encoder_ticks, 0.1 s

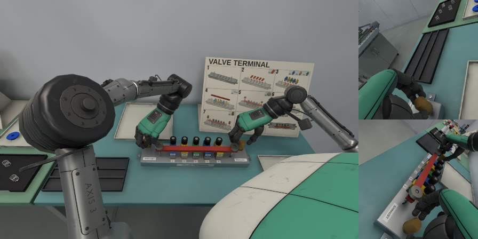R joints 89 43 -54 98 105 -87 -40, 513 -91 67, -1 0 -100, -7 100 0, 33, tips 15 23 125, 23 70 126, 6 71 125, -10 40 66, -22 39 60. L joints 152 20 -145 88 128 -105 172, 511 247 68, 3 9 -100, 71 -71 -4, 16, tips 16 -32 123, 25 -64 126, 5 -62 125, -10 -43 56, -22 -42 51. Torso joints 130. Base. Camera 121 160 535, 73 -3 -68, -1 -100 4
3064,2533,1428,3159,3247,1057,1592,33,15,23,125,23,70,126,6,71,125,-10,40,66,-22,39,60,3782,2279,400,3045,3508,854,4006,16,16,-32,123,25,-64,126,5,-62,125,-10,-43,56,-22,-42,51,130,0,0,2048

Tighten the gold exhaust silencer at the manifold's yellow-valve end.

3063,2533,1428,3159,3247,1057,1591,33,15,22,125,23,70,126,6,71,126,-10,40,66,-21,39,60,3783,2278,402,3041,3510,849,4005,1,18,-51,117,23,-53,122,5,-53,121,-10,-43,55,-22,-42,51,130,0,0,2048
